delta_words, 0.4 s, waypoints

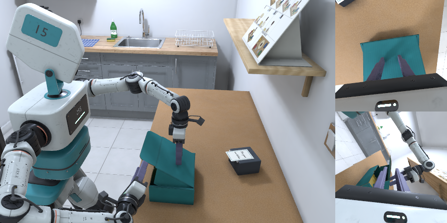R -96 672 813, 17 -1 99, 53 -84 -10, 30. L 53 727 947, 0 100 0, -10 0 -99, 50. Base. Camera 1673, 0 47 88, 100 0 0

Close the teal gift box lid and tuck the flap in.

R left 5 down 2 away 8 tipnear 1 ccw 4 tipright 3 L right 0 open 1 B500500500
